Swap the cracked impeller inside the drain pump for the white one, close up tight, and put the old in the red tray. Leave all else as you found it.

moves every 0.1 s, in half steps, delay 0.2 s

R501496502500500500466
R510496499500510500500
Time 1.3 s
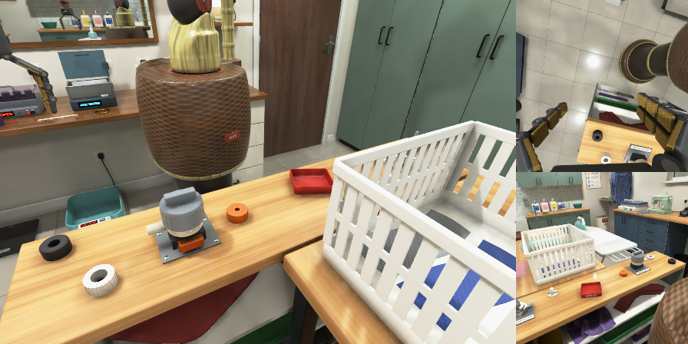C532 R372552384500600500571500570132e417408443

R525496493500526500500
R550496484500548500500
R573494474500570500500
R588494466500586500500
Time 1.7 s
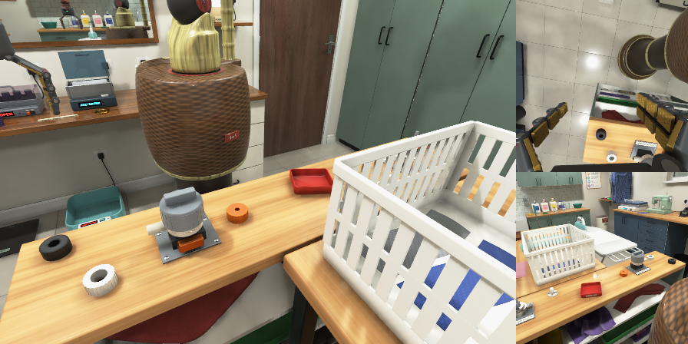C532 R376552383500600500580500560130e418408442

R595494464500594500500
R599496462500596500500
R599494462500598500500
R599494462499600498500
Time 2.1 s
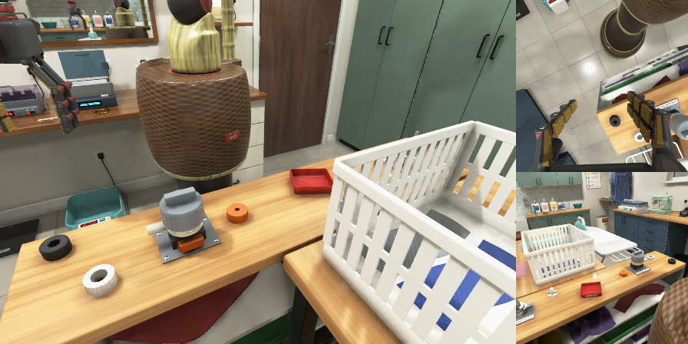C532 R395551375499600500600501500099e426406440

R599494462497600499500
R600496464497598499500
R600494464499598498500
R601494462499600498500
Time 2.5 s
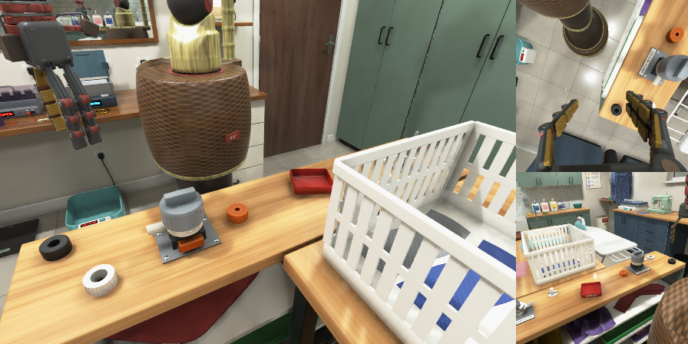C532 R416551367498600501574502433098e435406437

R600494460499600498500
R599494462497598499500
R599494462497598499500
R599494462497600499500
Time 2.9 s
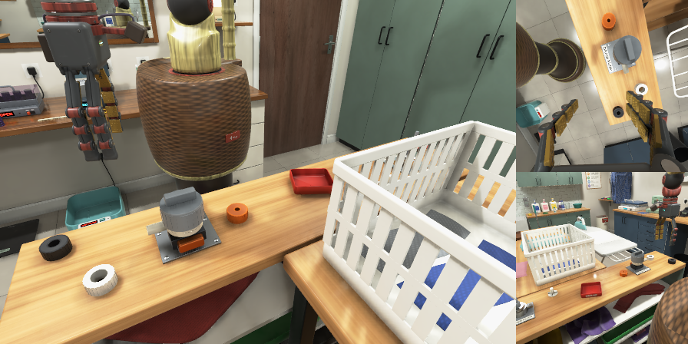C532 R437550358499600501511501401098e444407432

R597498463499600498500
R583512470499598498500
R560530478497594499500
R536540489497578499500
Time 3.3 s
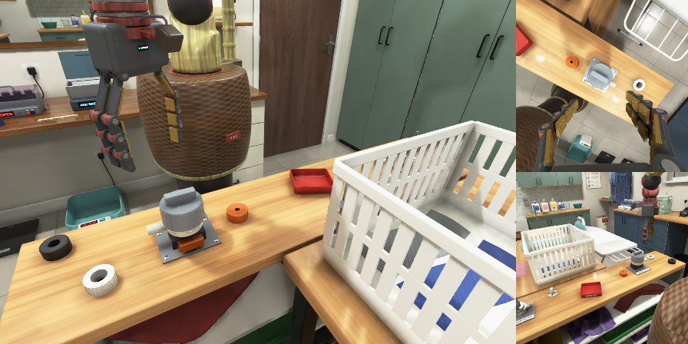C532 R458550350500600501442501419098e452410427

R516540496499556498500
R503526503499532498500
R499510503497514499500
hold
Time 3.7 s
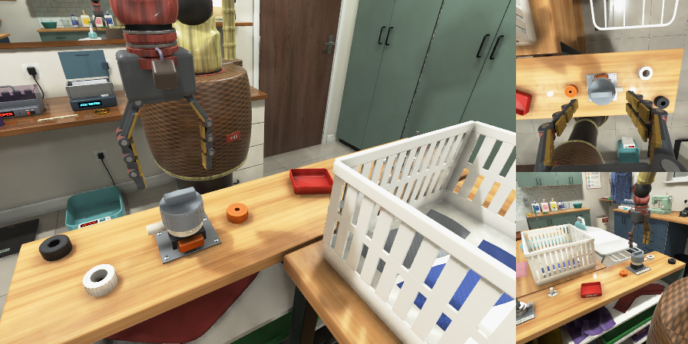C532 R465559347500600501409501458098e457415421

hold
hold
hold
R499496503
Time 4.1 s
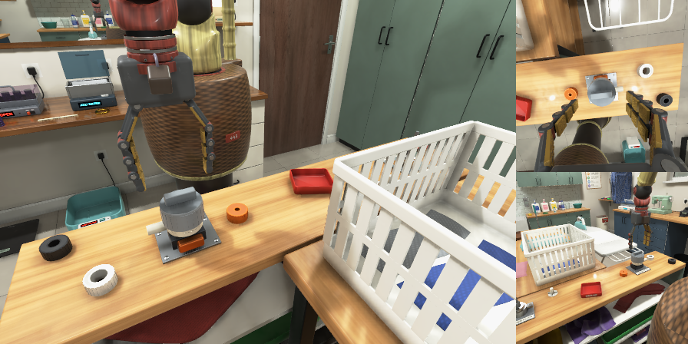C532 R465559347501600500408501461098e457416420

R499494504
hold
R499494504
hold
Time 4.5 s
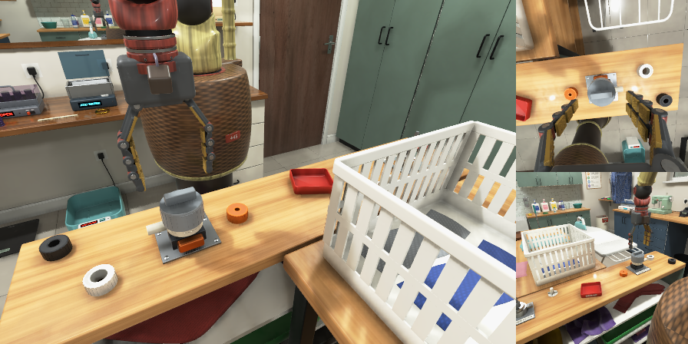C532 R465559347501600500408501461098e457416420

hold
R503510501500500500494
R504524499
R504536499
R503540501
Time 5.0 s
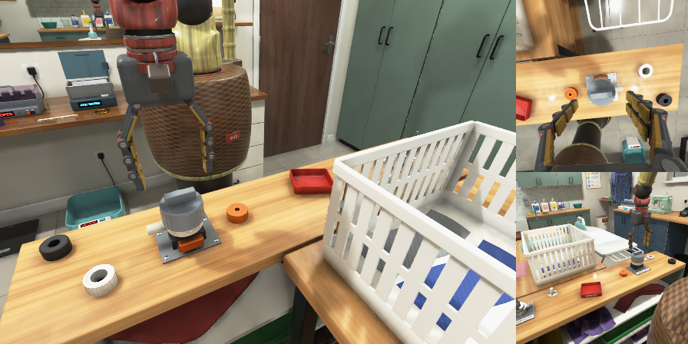C532 R465560347501600500408501461098e457416420

R501542504
R499540504
R499536504
R499528504
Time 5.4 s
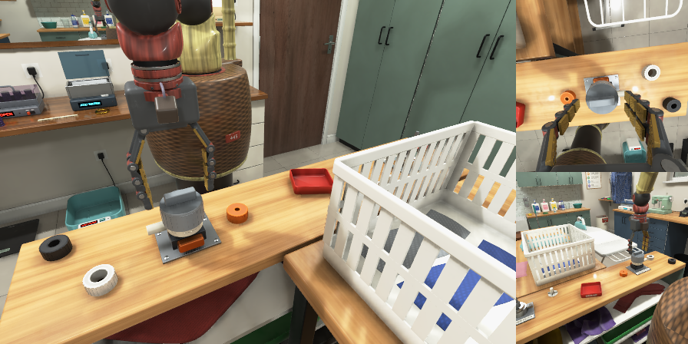C532 R466569346501600501408501461092e457421415

R499514504
hold
R501496502
hold
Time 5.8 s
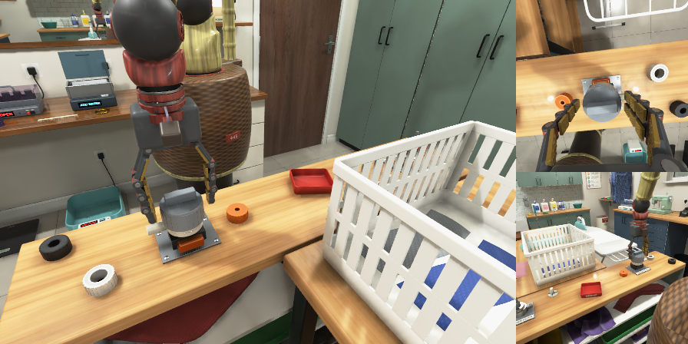C532 R466576347501600501408501461092e458425412

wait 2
R499496503500500500460
R499496503500500500460
R499496503500500500460
hold
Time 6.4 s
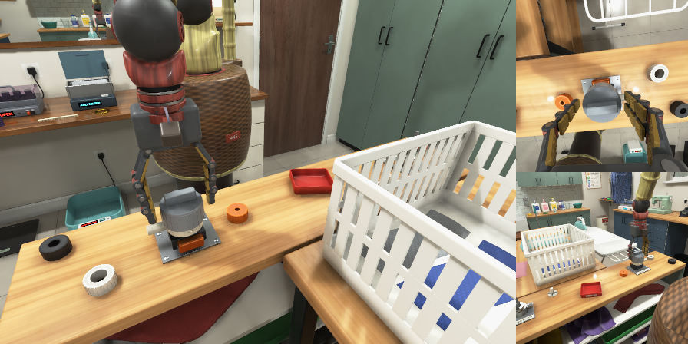C532 R466576346501600500408501461092e458425412

hold
R501496504500500500460
R501496504500500500460
R499496503500500500460
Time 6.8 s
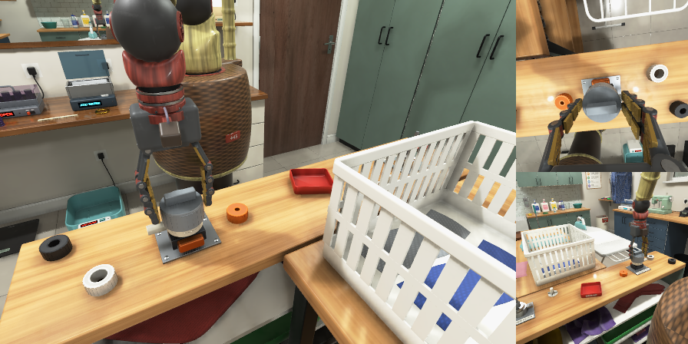C532 R466576346501600500408501461081e458425411

R499496503500500500490
R499496503500500500490
R501498502500486500490
R501496502500462500500
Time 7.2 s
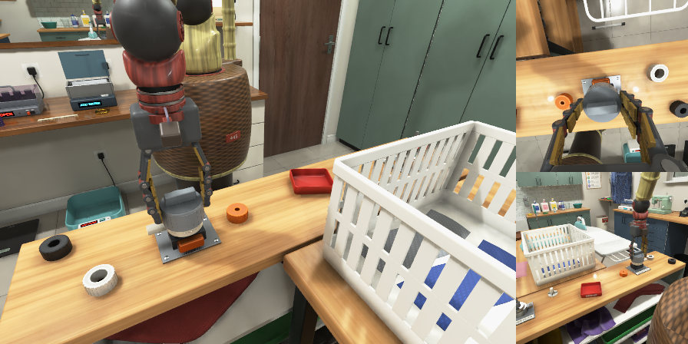C532 R466575346501600501408501461073e458425411

R501496502500434500500
R501496502500408500500
R499496503499394498500
R499496503499390498500
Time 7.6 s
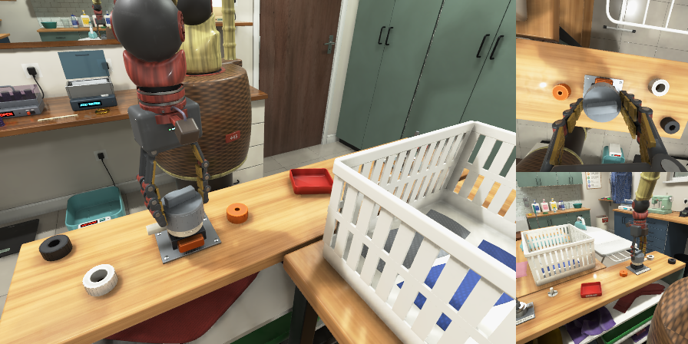C532 R466575346500600501421501439073e458425411

R499496503499390498500
R501496502499390498500
R501496502499390498500
R501496502499390498500
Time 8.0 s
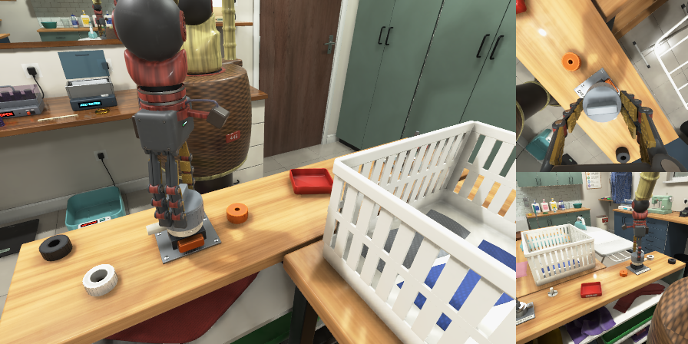C532 R466575346500600501498501400073e458425412

R501496502500390500500
R501496502500390500500
R501496502501390497500
R501496502502390499500
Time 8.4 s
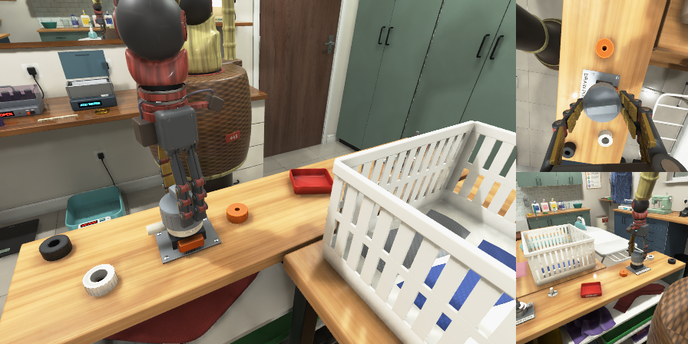C532 R466575346499600500571501430073e458425412

R499496503500390500500
R499496503499390498500
R501496502499390498500
R501496502501390497500
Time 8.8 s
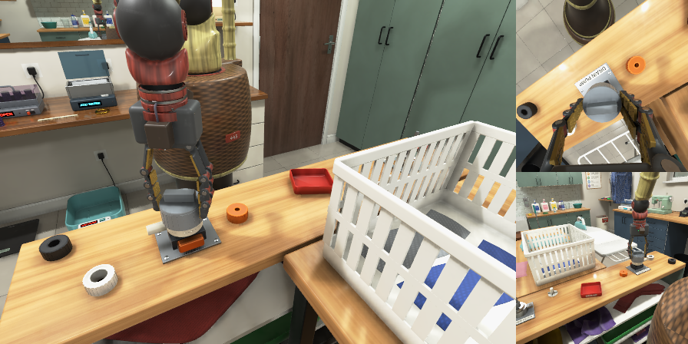C532 R466575346499600500600501504073e458425412

R501496502501390497500
R499496503501390497500
R499496503501390497500
R499496503502390499500
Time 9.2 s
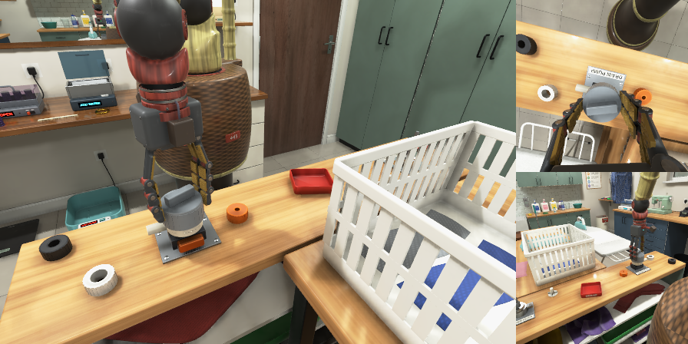C532 R466575346499600499566501575073e458424412

R499496503502390499500
R499496503502390499500
R499496503502390499500
R499496503502392499500
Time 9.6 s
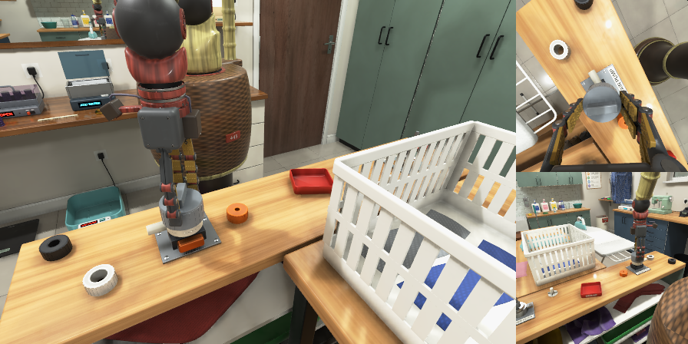C532 R466575346500600499501501600073e458424413

R499496503503392501500
R501496502501390502500
R501496502501400502500
R499496503501420502500
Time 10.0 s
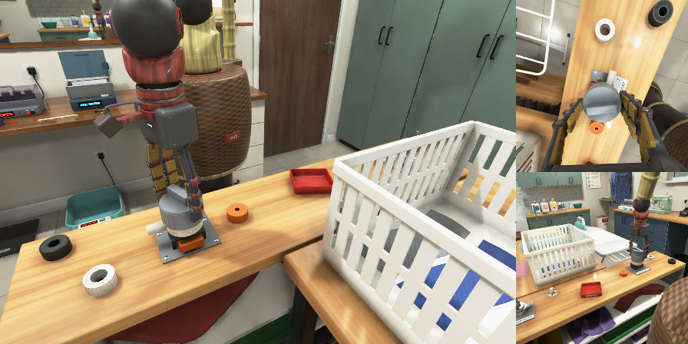C532 R466575346501600499422501562073e457424412

R499496503501448502500
R499496503500476500500
hold
hold
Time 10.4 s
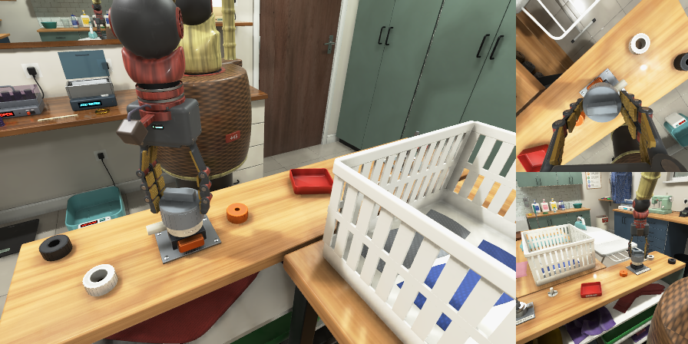C532 R466575346501600500401501516073e457424412

hold
R501496502501500502515
hold
hold
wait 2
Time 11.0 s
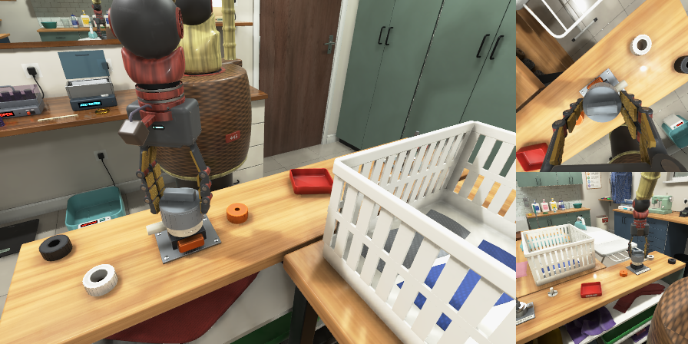C532 R466575346501600500401501515074e457424412

hold
R499496504500514500500
R499496504500536500500
R499498504498562501500
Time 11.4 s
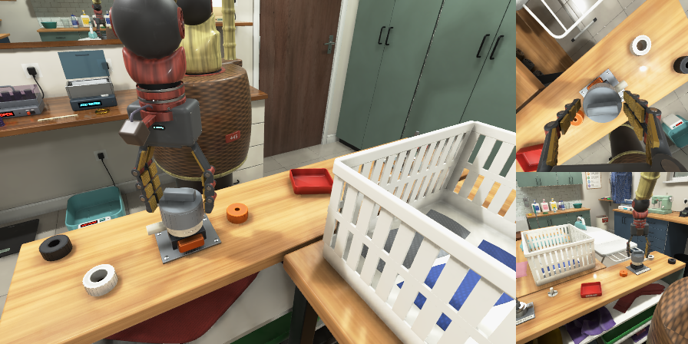C532 R466575346500600500401500515088e458424412

R499498504498586501500
R499496504500598500500
R501496502500604500500
R500496500500604500500
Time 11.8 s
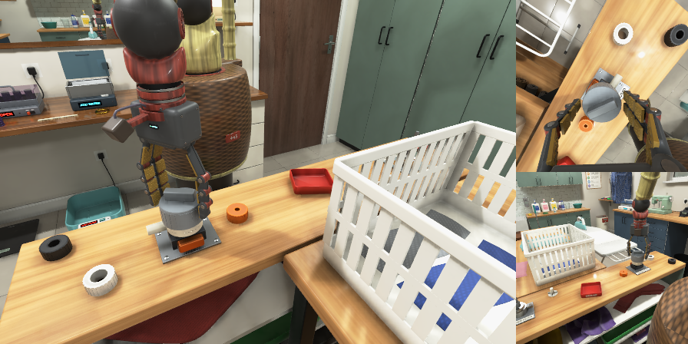C532 R466575347500600500416500554088e458424412

R501496502501604502500
R499496503499604503500
R499498504498604501500
R499498504500604500500
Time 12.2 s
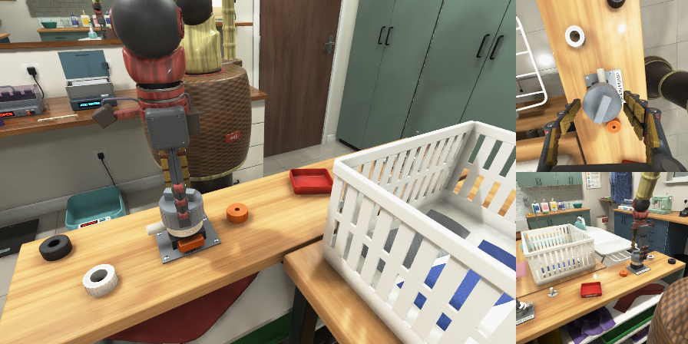C532 R466575346500600500477500597088e458424412

R499496503500604500500
R501496502500604500500
R501496504500602500500
R501496504501602502500
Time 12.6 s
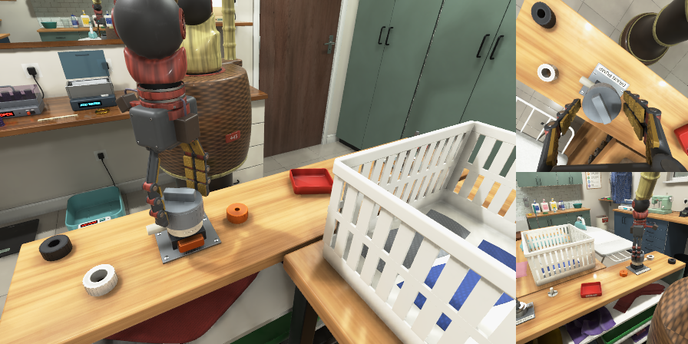C532 R465575346500600500551500586088e458424413

R499496503501604502500
R499498503500604500500
R499498503498604501500
R499496504498604501500
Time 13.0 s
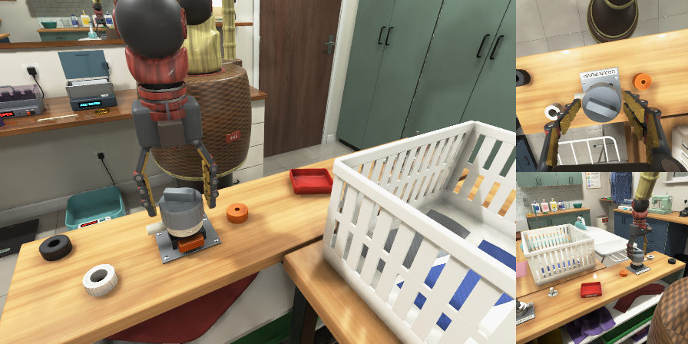C532 R466575346499600500596501526088e458424412

R501496504500604500500
R501496504500594500500
R501496502500574500500
R499496503500548500500
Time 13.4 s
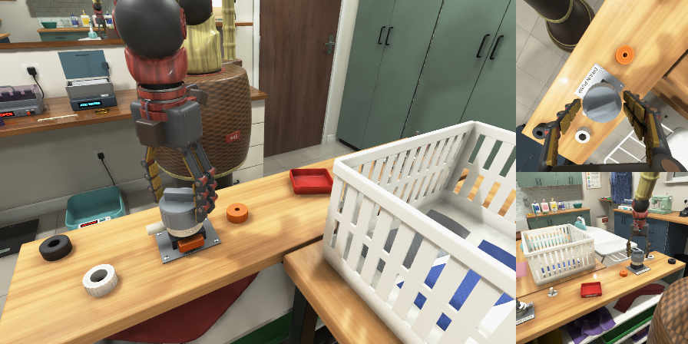C532 R466575346500600500588500452088e458425412

R499496504500522500500
hold
hold
hold
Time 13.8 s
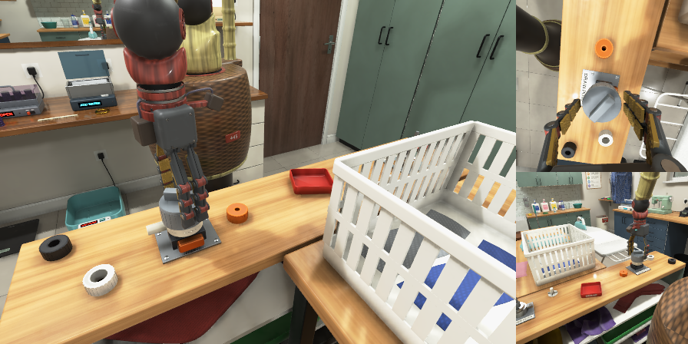C532 R466575346500600500563501422088e458425412

hold
R499498503500500500460
R499498503500500500460
R501496502500500500460
hold
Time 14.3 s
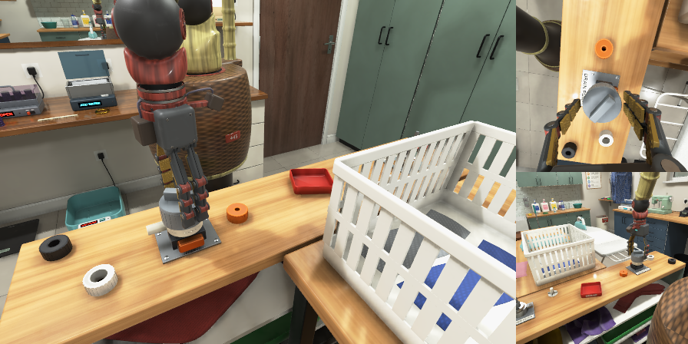C532 R466575346500600501563501422088e458425412

R501496504500500500460
R499496504500500500460
R501498502500500500490
R501498502500500500490
